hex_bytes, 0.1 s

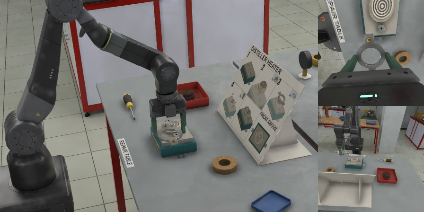R -30 881 1519, 0 100 0, 97 0 24, 84. Base. Camera 1007, -3 46 89, 100 7 0

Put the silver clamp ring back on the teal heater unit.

9178567FE80080080053F800800800
